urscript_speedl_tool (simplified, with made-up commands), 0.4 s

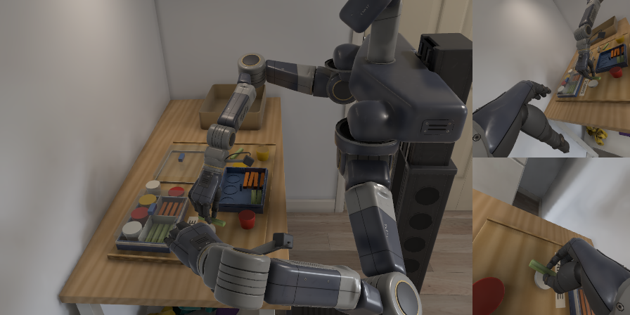R -116 716 834, 0 100 1, -48 0 -88, 3, tips 15 33 124, 16 57 126, 6 44 65, -10 41 58, -21 40 52. L -101 539 507, -21 91 35, 48 41 -78, 96, tips 15 12 123, 21 -106 124, 4 -106 125, -13 -107 122, -28 -104 102. Base. Camera 788, -3 52 85, 100 6 0

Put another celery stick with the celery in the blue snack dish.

right: speedl(in_tool([0.003, -0.092, 0.001, 0.00, 0.01, 0.68]), a=5)
right: rq_move(255)
right: set_thumb([0.000, 0.000, 0.000])
right: set_index([0.000, 0.000, 0.000])
right: set_middle([0.000, 0.000, 0.000])
right: set_ring([-0.001, 0.003, -0.002])
right: set_little([-0.001, 0.003, -0.003])
left: speedl(in_tool([0.000, 0.000, 0.000, 0.00, 0.00, 0.00]), a=5)
left: rq_move(0)
left: set_thumb([0.000, 0.000, 0.000])
left: set_index([0.000, 0.000, 0.000])
left: set_middle([0.000, 0.000, 0.000])
left: set_ring([0.000, 0.000, 0.000])
left: set_little([0.000, 0.000, 0.000])
set_base([0.000, 0.000, 0.000])
